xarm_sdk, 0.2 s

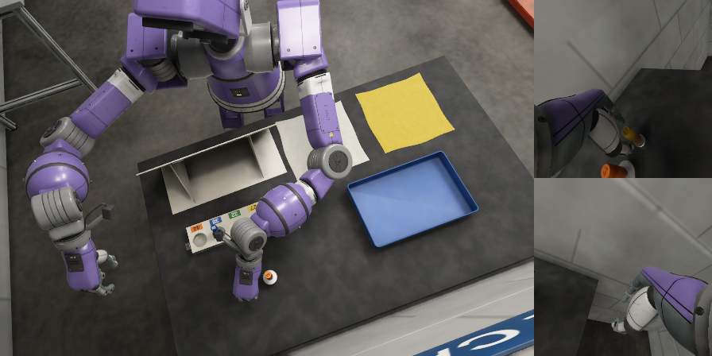R 600 -280 324, 0 0 -100, 100 0 0, 20, tips 15 22 124, 15 72 126, 7 43 74, -10 40 66. L 615 2 96, 0 0 -100, -99 17 0, 20, tips 15 -22 124, 15 -72 126, 7 -43 74, -10 -40 66. Base. Camera 698 154 1092, -38 -8 -92, 3 99 -10
right.set_servo_cartesian([600.4, -279.6, 323.5, -179.9, 0.0, 90.3])
right.set_gripper_position(180)
right.move_thumb(15.3, 22.3, 124.4)
right.move_index(14.9, 72.2, 125.8)
right.move_middle(6.7, 43.1, 74.1)
right.move_ring(-10.1, 40.1, 65.9)
left.set_servo_cartesian([615.0, 1.5, 96.1, 179.9, -0.1, -99.9])
left.set_gripper_position(180)
left.move_thumb(15.1, -22.0, 124.3)
left.move_index(14.8, -71.7, 125.6)
left.move_middle(6.7, -43.0, 73.6)
left.move_ring(-10.1, -40.3, 66.1)
base.move(0.0, 0.0, 0.0)

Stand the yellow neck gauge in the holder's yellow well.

right.set_servo_cartesian([600.4, -279.6, 323.6, -180.0, 0.0, 90.4])
right.set_gripper_position(179)
right.move_thumb(15.4, 22.1, 124.4)
right.move_index(14.8, 72.1, 125.7)
right.move_middle(6.7, 43.2, 74.2)
right.move_ring(-10.0, 40.1, 65.1)
left.set_servo_cartesian([615.7, 1.0, 73.4, 180.0, -0.1, -100.0])
left.set_gripper_position(123)
left.move_thumb(15.2, -25.0, 123.8)
left.move_index(15.3, -67.7, 125.1)
left.move_middle(6.7, -43.2, 73.2)
left.move_ring(-10.1, -40.2, 66.2)
base.move(-0.2, -0.2, 0.0)
